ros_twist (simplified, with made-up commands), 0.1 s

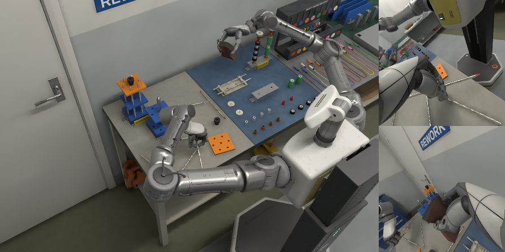R 678 -21 323, -42 73 -54, 86 50 0, 36, tips 13 20 135, 25 73 136, 7 71 136, -11 78 132. L 423 299 97, -5 2 -100, 30 95 1, 0, tips 18 -43 123, 19 -60 124, 7 -47 74, -11 -45 65. Base. Camera -315 826 1362, 52 -34 -78, -54 -84 1

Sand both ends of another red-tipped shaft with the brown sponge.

right_twist: {linear: {x: 0.000, y: 0.000, z: 0.000}, angular: {x: 0.00, y: 0.00, z: 0.00}}
right_gripper: {position: 0.021}
right_thumb: {thumb_x: 0.000, thumb_y: 0.000, thumb_z: 0.000}
right_index: {index_x: 0.000, index_y: 0.000, index_z: 0.000}
right_middle: {middle_x: 0.000, middle_y: 0.000, middle_z: 0.000}
right_ring: {ring_x: 0.000, ring_y: 0.000, ring_z: 0.000}
left_twist: {linear: {x: -0.140, y: -0.165, z: 0.062}, angular: {x: -0.05, y: -0.20, z: -0.42}}
left_gripper: {position: 0.000}
left_thumb: {thumb_x: 0.000, thumb_y: -0.010, thumb_z: -0.010}
left_index: {index_x: 0.000, index_y: 0.010, index_z: -0.010}
left_middle: {middle_x: 0.000, middle_y: 0.000, middle_z: 0.000}
left_ring: {ring_x: 0.000, ring_y: 0.000, ring_z: 0.000}
cmd_vel: {linear: {x: 0.000, y: 0.000}, angular: {z: 0.00}}
